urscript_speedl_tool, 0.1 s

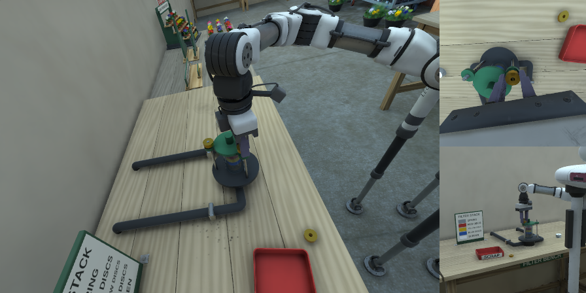R -10 350 339, 0 100 0, 25 0 -97, 28. Base. Camera 534, -13 70 70, 98 19 0

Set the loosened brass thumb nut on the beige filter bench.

speedl(in_tool([-0.001, 0.000, -0.086, 0.01, -0.08, 0.15]), a=5)
rq_move(255)
set_base([0.000, 0.000, 0.00])
